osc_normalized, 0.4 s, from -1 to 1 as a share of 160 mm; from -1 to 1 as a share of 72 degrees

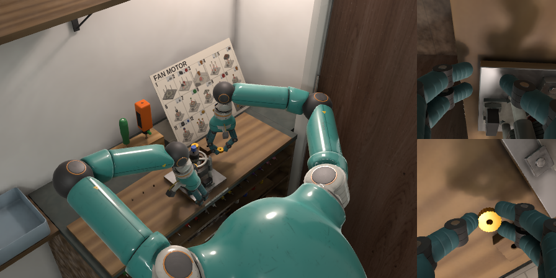R 538 -214 71, 1 2 -100, 41 91 3, 16, tips 0 -16 146, 12 16 147, -12 18 147. L 425 -31 42, 8 -28 -96, 98 19 3, 26, tips 0 22 145, 12 -21 146, -12 -22 146. Base. Camera -371 440 1046, 64 -42 -64, -56 -83 -1

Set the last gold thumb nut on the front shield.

[-0.211, 0.305, 0.315, -0.004, -0.004, -0.523, 0.99, 0.000, 0.009, -0.004, 0.000, -0.009, -0.007, 0.000, -0.015, -0.008, 0.000, 0.000, 0.000, 0.000, 0.000, 0.000, 0.54, 0.000, 0.000, 0.000, 0.000, 0.000, 0.000, 0.000, 0.000, 0.000, 0.000, 0.000, 0.000]
